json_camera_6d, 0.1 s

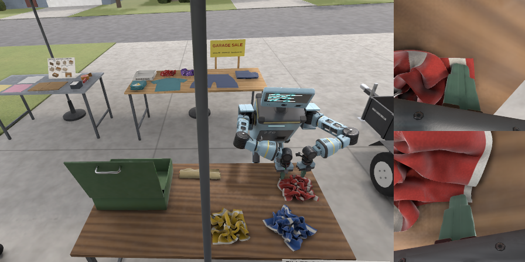R 602 328 1693, 5 83 56, -100 5 1, 0. L 753 318 1703, 2 83 55, 98 -12 14, 0. Base. Camera 1265, -5 -83 -56
{"right": {"position": [0.602, 0.328, 1.693], "rotation": [0.020, 0.556, -0.831, -0.999, 0.053, 0.011], "gripper": 0.000}, "left": {"position": [0.753, 0.318, 1.703], "rotation": [-0.186, -0.537, 0.823, 0.982, -0.122, 0.142], "gripper": 0.000}, "base": [0.000, 0.000, 0.000]}

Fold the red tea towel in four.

{"right": {"position": [0.604, 0.326, 1.691], "rotation": [0.020, 0.556, -0.831, -0.999, 0.053, 0.011], "gripper": 0.000}, "left": {"position": [0.751, 0.317, 1.702], "rotation": [-0.186, -0.536, 0.823, 0.982, -0.122, 0.143], "gripper": 0.000}, "base": [0.000, 0.000, 0.000]}
